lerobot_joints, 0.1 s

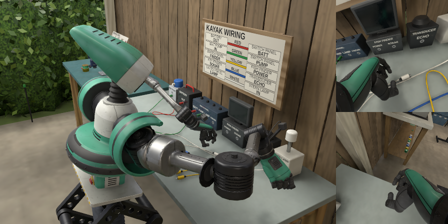R joints 121 71 -118 115 -118 86 -35, 514 -362 120, 38 19 -90, -1 -98 -21, 12, tips 17 28 106, 17 67 107, 6 43 74, -10 40 66, -21 39 60. L joints 111 41 -123 117 -141 54 -56, 522 71 40, 11 -35 -93, -95 -30 1, 13, tips 17 -27 106, 17 -67 108, 7 -43 74, -10 -40 66, -21 -39 60. Torso joints 231. Base. Camera -255 -940 805, 43 80 -42, 88 -48 -1
{"right_j1.pos": 120.6, "right_j2.pos": 71.3, "right_j3.pos": -118.0, "right_j4.pos": 115.2, "right_j5.pos": -118.3, "right_j6.pos": 86.4, "right_j7.pos": -34.6, "right_grip.pos": 13, "right_thumb_x.pos": 17.4, "right_thumb_y.pos": 27.6, "right_thumb_z.pos": 106.2, "right_index_x.pos": 17.3, "right_index_y.pos": 66.7, "right_index_z.pos": 107.3, "right_middle_x.pos": 6.3, "right_middle_y.pos": 43.4, "right_middle_z.pos": 74.0, "right_ring_x.pos": -9.7, "right_ring_y.pos": 40.0, "right_ring_z.pos": 65.9, "right_little_x.pos": -21.4, "right_little_y.pos": 38.7, "right_little_z.pos": 59.6, "left_j1.pos": 110.7, "left_j2.pos": 41.2, "left_j3.pos": -123.4, "left_j4.pos": 116.6, "left_j5.pos": -140.7, "left_j6.pos": 53.7, "left_j7.pos": -55.6, "left_grip.pos": 13, "left_thumb_x.pos": 17.1, "left_thumb_y.pos": -27.3, "left_thumb_z.pos": 106.2, "left_index_x.pos": 17.3, "left_index_y.pos": -66.8, "left_index_z.pos": 108.1, "left_middle_x.pos": 6.6, "left_middle_y.pos": -43.3, "left_middle_z.pos": 74.3, "left_ring_x.pos": -9.6, "left_ring_y.pos": -40.1, "left_ring_z.pos": 66.1, "left_little_x.pos": -21.0, "left_little_y.pos": -39.1, "left_little_z.pos": 59.5, "t1.pos": 231.1, "forward.pos": 0.0, "left.pos": 0.0, "turn_left.pos": 0.0}

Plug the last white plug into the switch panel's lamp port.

{"right_j1.pos": 120.6, "right_j2.pos": 71.3, "right_j3.pos": -118.0, "right_j4.pos": 115.2, "right_j5.pos": -118.3, "right_j6.pos": 86.3, "right_j7.pos": -34.6, "right_grip.pos": 13, "right_thumb_x.pos": 17.5, "right_thumb_y.pos": 27.2, "right_thumb_z.pos": 106.2, "right_index_x.pos": 17.2, "right_index_y.pos": 67.2, "right_index_z.pos": 107.2, "right_middle_x.pos": 6.3, "right_middle_y.pos": 43.6, "right_middle_z.pos": 74.2, "right_ring_x.pos": -9.8, "right_ring_y.pos": 40.2, "right_ring_z.pos": 65.5, "right_little_x.pos": -21.2, "right_little_y.pos": 38.7, "right_little_z.pos": 59.6, "left_j1.pos": 110.2, "left_j2.pos": 40.3, "left_j3.pos": -123.2, "left_j4.pos": 116.0, "left_j5.pos": -140.8, "left_j6.pos": 53.9, "left_j7.pos": -55.2, "left_grip.pos": 14, "left_thumb_x.pos": 17.0, "left_thumb_y.pos": -26.9, "left_thumb_z.pos": 106.5, "left_index_x.pos": 17.3, "left_index_y.pos": -66.7, "left_index_z.pos": 108.1, "left_middle_x.pos": 6.6, "left_middle_y.pos": -43.6, "left_middle_z.pos": 74.0, "left_ring_x.pos": -9.6, "left_ring_y.pos": -40.2, "left_ring_z.pos": 65.4, "left_little_x.pos": -21.2, "left_little_y.pos": -39.2, "left_little_z.pos": 59.2, "t1.pos": 231.1, "forward.pos": 0.0, "left.pos": 0.2, "turn_left.pos": 0.0}
